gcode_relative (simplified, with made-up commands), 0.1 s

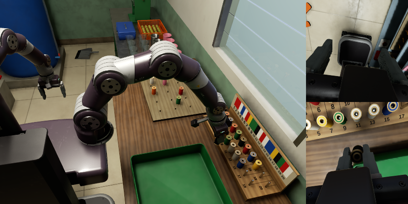R 23 -694 137, -2 -33 -94, -100 1 2, 24. L 514 51 55, 0 0 -100, 0 -100 0, 94. Base. Camera -461 -263 862, 71 -18 -68, -21 -98 5

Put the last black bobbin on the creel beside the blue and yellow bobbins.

T1 G91 G1 X-20.5 Y-13.0 Z-0.5 A0.4 B0.1 C-2.0 S21.4
